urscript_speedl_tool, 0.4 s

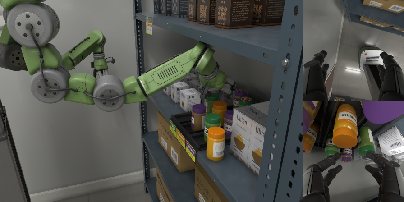R 256 364 944, 44 68 58, -80 0 60, 63, tips 19 -40 146, 18 40 147, -18 39 147, -18 -39 147. L -294 459 1361, 0 100 0, 49 0 -87, 126, tips 18 74 147, 18 -74 147, -18 -74 147, -18 74 147. Base. Camera 496, -2 39 92, 100 4 0

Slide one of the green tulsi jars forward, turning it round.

speedl(in_tool([-0.046, 0.082, 0.032, -0.72, -0.07, -0.64]), a=5) # right
rq_move(128) # right
set_thumb([0.000, 0.000, 0.000]) # right
set_index([0.000, 0.000, 0.000]) # right
set_middle([0.000, 0.000, 0.000]) # right
set_ring([0.000, 0.000, 0.000]) # right
speedl(in_tool([0.000, 0.000, 0.000, 0.00, 0.00, 0.00]), a=5) # left
rq_move(0) # left
set_thumb([0.000, 0.000, 0.000]) # left
set_index([0.000, 0.000, 0.000]) # left
set_middle([0.000, 0.000, 0.000]) # left
set_ring([0.000, 0.000, 0.000]) # left
set_base([0.000, 0.000, 0.000])
